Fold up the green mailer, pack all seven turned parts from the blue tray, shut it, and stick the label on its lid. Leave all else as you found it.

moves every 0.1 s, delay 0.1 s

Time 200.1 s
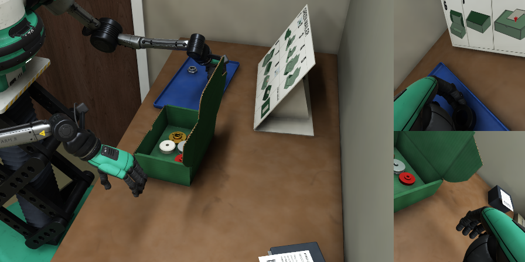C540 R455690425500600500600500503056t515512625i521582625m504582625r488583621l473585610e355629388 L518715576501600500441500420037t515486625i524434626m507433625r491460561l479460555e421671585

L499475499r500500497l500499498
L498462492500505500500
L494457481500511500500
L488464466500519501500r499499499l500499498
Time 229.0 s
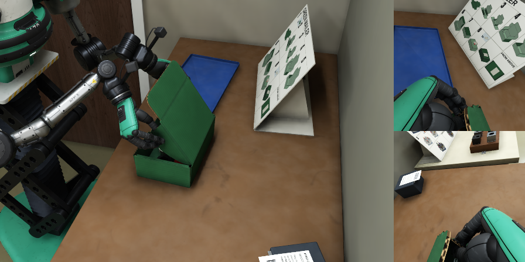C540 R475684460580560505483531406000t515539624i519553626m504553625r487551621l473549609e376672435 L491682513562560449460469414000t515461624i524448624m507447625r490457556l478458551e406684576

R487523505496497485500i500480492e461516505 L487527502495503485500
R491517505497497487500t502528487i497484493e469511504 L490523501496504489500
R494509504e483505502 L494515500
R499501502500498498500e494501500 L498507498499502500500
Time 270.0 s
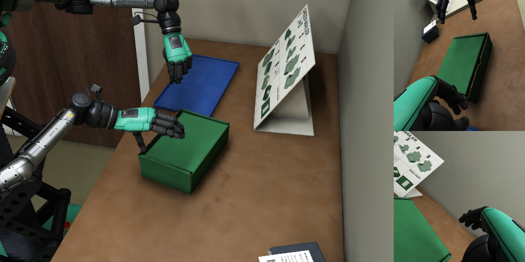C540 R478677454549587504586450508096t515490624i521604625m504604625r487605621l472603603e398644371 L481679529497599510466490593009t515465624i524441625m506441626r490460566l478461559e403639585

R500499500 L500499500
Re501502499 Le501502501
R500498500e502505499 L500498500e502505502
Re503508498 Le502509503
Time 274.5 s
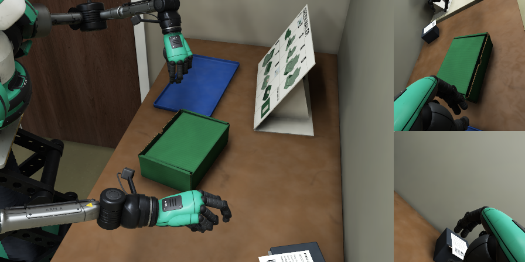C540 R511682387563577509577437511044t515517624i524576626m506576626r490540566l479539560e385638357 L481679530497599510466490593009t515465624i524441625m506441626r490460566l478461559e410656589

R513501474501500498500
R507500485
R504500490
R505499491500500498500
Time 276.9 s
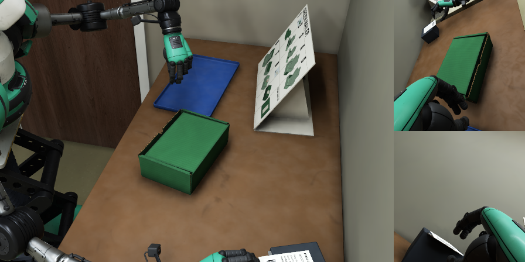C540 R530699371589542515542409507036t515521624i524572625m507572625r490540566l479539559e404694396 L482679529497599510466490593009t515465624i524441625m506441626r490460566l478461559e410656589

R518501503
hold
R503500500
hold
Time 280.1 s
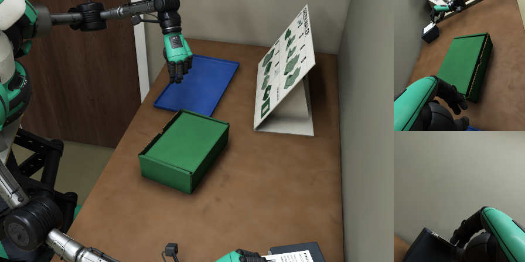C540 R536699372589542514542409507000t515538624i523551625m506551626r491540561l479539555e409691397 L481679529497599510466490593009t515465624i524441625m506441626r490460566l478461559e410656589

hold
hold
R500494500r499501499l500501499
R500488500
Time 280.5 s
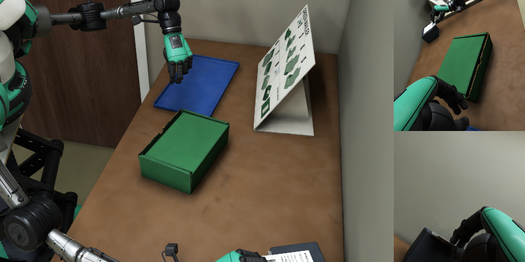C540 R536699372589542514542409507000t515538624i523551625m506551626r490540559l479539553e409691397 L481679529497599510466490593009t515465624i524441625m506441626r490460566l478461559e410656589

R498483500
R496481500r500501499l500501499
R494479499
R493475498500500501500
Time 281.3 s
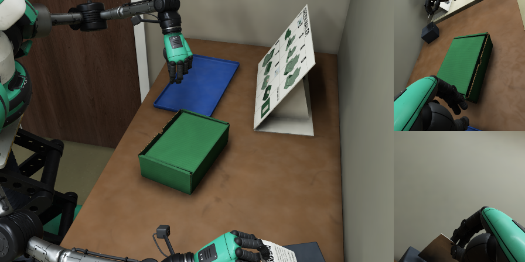C540 R531680372588545514544410507000t515538624i523551625m506550625r490543557l478541552e399689386 L481679529497599510466490593009t515465624i524441625m506441626r490460566l478461559e410656589

R488482520e480497486
R487487529500502500500e478497486
R486491537500503500500e477493483
R486493542500503500500
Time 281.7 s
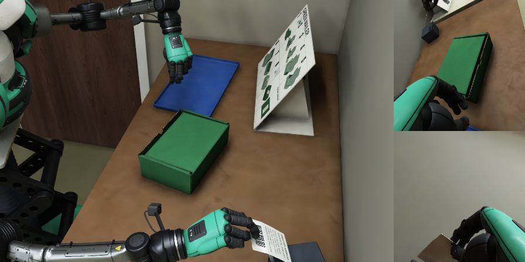C540 R526675383589545511545411506000t515538624i523551625m506550625r490543557l478541552e390687379 L481679529497599510466490593009t515465624i524441625m506441626r490460566l478461559e410656589

R485494545500503500500e485477475
R486495542
R491497527500501500500
R497499510
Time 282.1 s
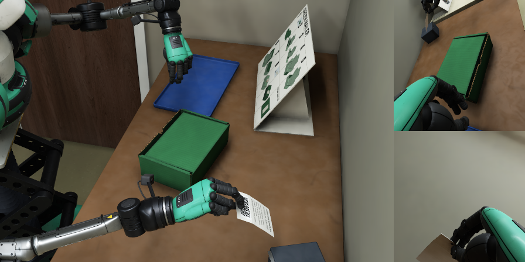C540 R521673399589545508545411504000t515538624i523551625m506550625r490543557l478541552e386679371 L481679529497599510466490593009t515465624i524441625m506441626r490460566l478461559e410656589

hold
R500500499
B500500499
B501506492
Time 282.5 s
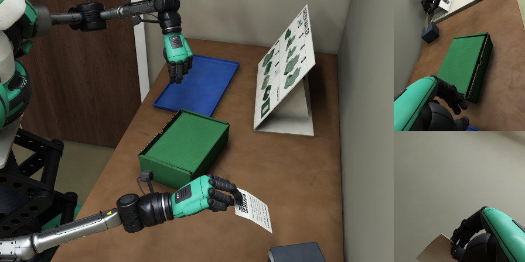C540 R521673399589545508545411504000t515538624i523551625m506550625r490543557l478541552e386679371 L481679529497599510466490593009t515465624i524441625m506441626r490460566l478461559e410656589

B502516477
B504528460
B506537446
B509545436
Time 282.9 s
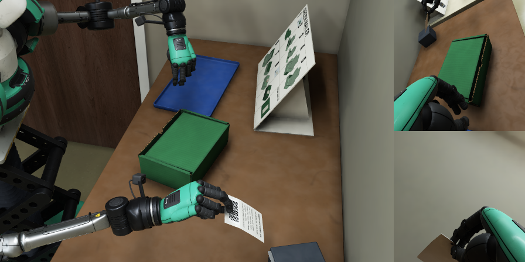C540 R512673392589545499545411499000t515538624i523551625m506550625r490543557l478541552e375679378 L486679526498599510475490596009t515465624i524441625m506441626r490460566l478461559e421656593

B510549429
B510550427
B509548430
B508543437
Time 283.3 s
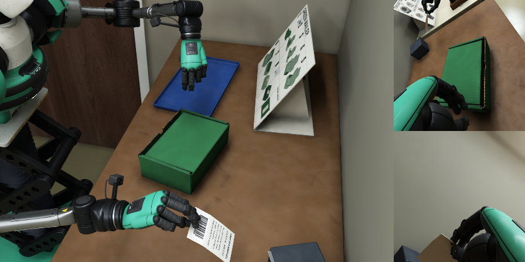C540 R493673382587545481544411491000t515538624i523551625m506550625r490543557l478541552e356679395 L495679518500599510495490599009t515465624i524441625m506441626r490460566l478461559e444656596

B506535448
B504525464
B502513481
hold
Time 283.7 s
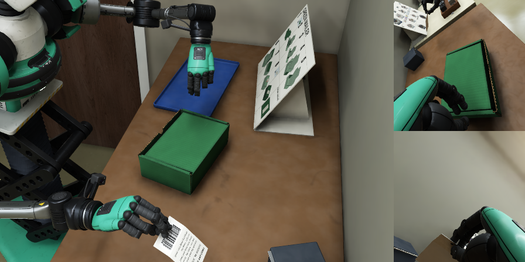C540 R482673378584545472543411486000t515538624i523551625m506550625r490543557l478541552e347679406 L499679513501599510506490599009t515465624i524441625m506441626r490460566l478461559e457656596

hold
hold
hold
hold
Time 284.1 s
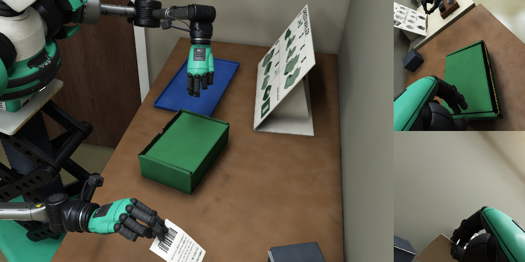C540 R481673377585545472543411486000t515538624i523551625m506550625r490543557l478541552e347679406 L498679512501599510506490599009t515465624i524441625m506441626r490460566l478461559e457656596

hold
hold
R496500522500502500500 L506506481500504500500
R492500544500504499500 L513512463500509500500
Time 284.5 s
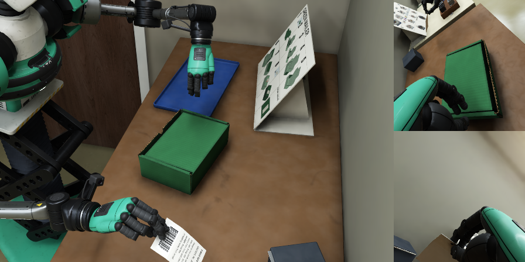C540 R481673380584545471543411485000t515538624i523551625m506550625r490543557l478541552e346678406 L499680510501599510508490599009t515465624i524441625m506441626r490460566l478461559e458656593

R491502556500505499500e491498500 L515515453500511500500
R491502556500505499500e497505504 L514514456500511500500
R491501557499505500500e501512508 L509509471500507500500
R491500557499505499500e505519513
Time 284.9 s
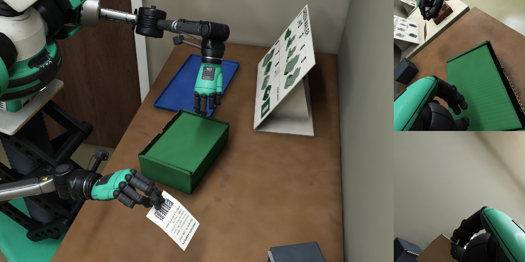C540 R477674403582544465541410483000t515538624i523551625m506550625r490543557l478541552e344680407 L505685494501599511522489597009t515465624i524441625m506441626r490460566l478461559e462655574

R491499557500505499500e509524518
R491499557500505499500e512527522
R493500556500505500500e515529526
R496501555499504499500e518530530
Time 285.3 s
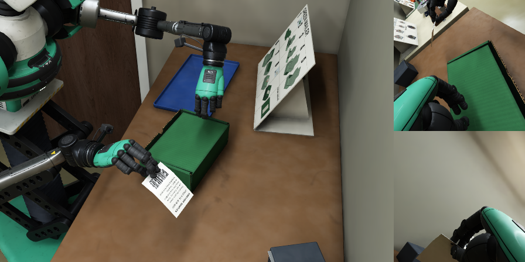C540 R474674425580543458538410480000t515538624i523551625m506550625r490543557l478541552e349690416 L505685494502599510522490597009t515465624i524441625m506441626r490460566l478461559e462655574

R500500555499503499500e522529534
R504501554500503499500e526527536
R510501553500502500500e530523537
R515502551500501500500e532519538
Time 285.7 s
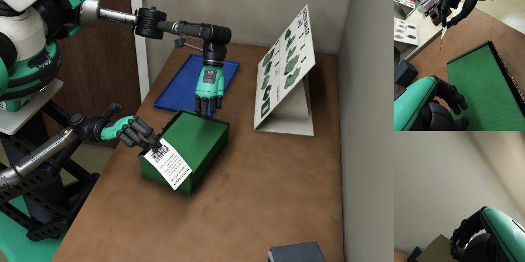C540 R475675447578542454536409478000t515538624i523551625m506550625r490543557l478541552e359702431 L505685494502599510522490597009t515465624i524441625m506441626r490460566l478461559e462655574

R520502550e534514539
R523502550e534510539
R525501550e536504536
R524501547e539497524 L500500500
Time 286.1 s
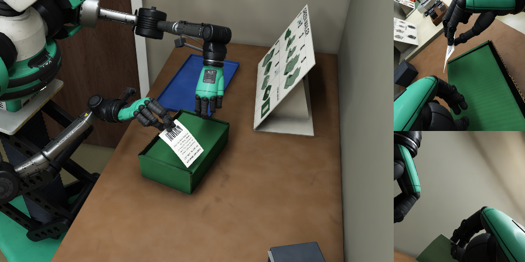C540 R484676468578542454536409478000t515538624i523551625m506550625r490543557l478541552e373706446 L505685494502599510522490597009t515465624i524441625m506441626r490460566l478461559e462655574

R515501530e527495511
R506501511e511497502
hold
hold
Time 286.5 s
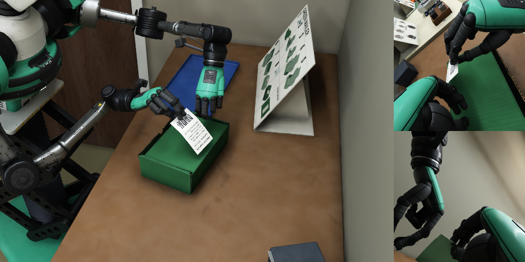C540 R488676476578542454536409478000t515538624i523551625m506550625r490543557l478541552e380705449 L505685493502599510522490597009t515465624i524441625m506441626r490460566l478461559e462655574

R495501501500498500500
R493502502500495500500
R491503502500494500500
R491502502500494500500
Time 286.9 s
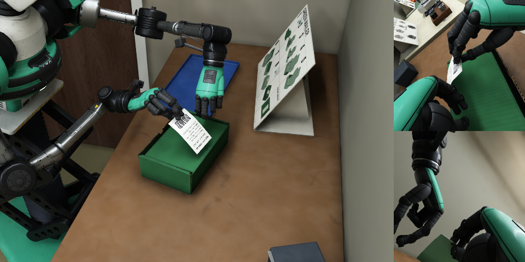C540 R486677476580542458537409480000t515538624i523551625m506550625r490543557l478541552e377705447 L505685494502599510522490597009t515465624i524441625m506441626r490460566l478461559e462655574

R492505502500495500500t499505498i499497499
R493508502500496501500
R494512502501498502500
R495515502502499504500
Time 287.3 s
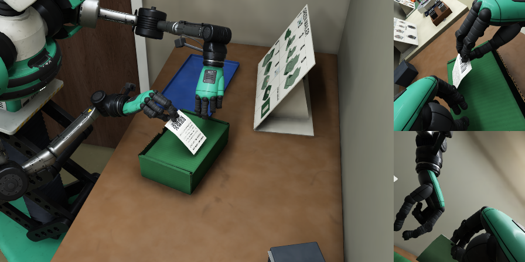C540 R483680477582544463540410482000t514538624i523551624m506550625r490543557l478541552e373705444 L505685493502599510522490597009t515465624i524441625m506441626r490460566l478461559e462655574

R494517503503500506500
R494517503503500507500
R494517504504500509500
R495517503505500511500
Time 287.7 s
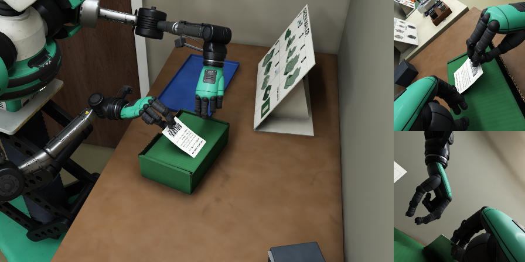C540 R481688479577553465548415478000t514538623i523551624m506550625r490543557l478541552e370706445 L505685493502599510522490597009t515465624i524441625m506441626r490460566l478461559e462655574

R496517502506500514500e499502506
R497516502506500514500e501501506 L498500497
R499510501504500509500 L488505482
L476510466500501500500
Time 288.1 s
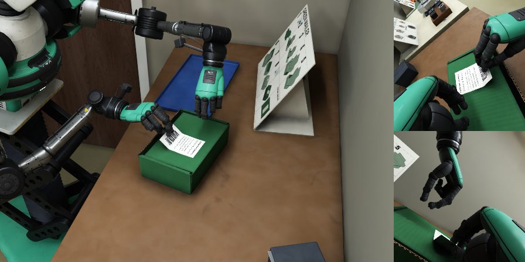C540 R479694480567568470562426472000t514538623i523550624m506550625r490543557l478541552e370707448 L504686491502599510521490597009t515465624i524441625m506441626r490460566l478461559e462656573

L472513460
L476512465
L484512477
L490513487
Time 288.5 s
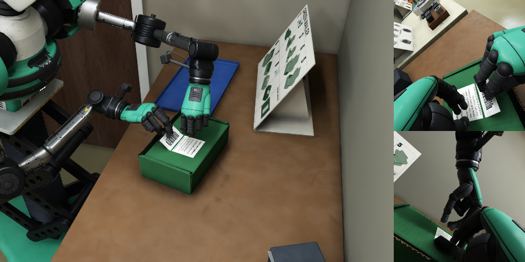C540 R479695480567568470562427472000t514538624i523550624m506550625r490543557l478541552e370707448 L494691477502599510523489597009t515465624i524441625m506441626r490460566l478461559e461659565

L496514495
L499514498
L500513500
L499512500
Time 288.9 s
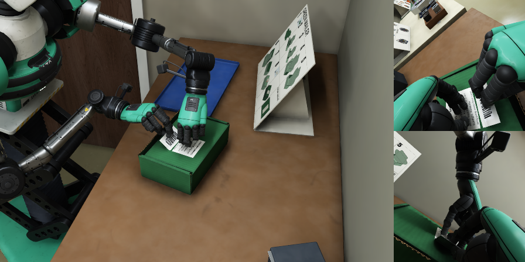C540 R479695480567568470562427472000t514538624i523550624m506550625r490543557l478541552e370707448 L493696475502599510522490597008t515465624i524441625m506442625r490460566l478461559e460661565

L500510501i500499501
Lt500501500m500497501
L501509503m501496502
Li501496502m501495502
R500500500500501500500t500504499i500499499 Li501495502
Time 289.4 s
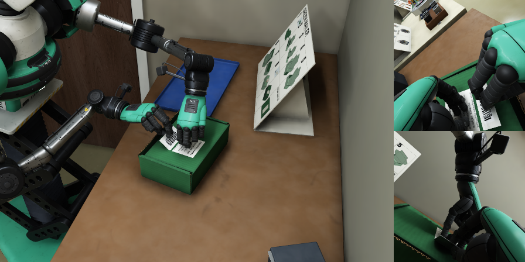C540 R479695480567568470562427472000t514538624i523551624m506550625r490543557l478541552e370707448 L493696475502600509522491597007t515466624i523444624m506443624r490460566l478461559e460662565

R500500500500504500500t500501500i500499500m500499500 Li501494502m500495502
R501500501500507500500t500499500i500501500m500501500 Lm500494502
R502499501500508500500t500499500i500502500m500501500 Li501493502
R502499502500507500500t500498500i500503500m500502500
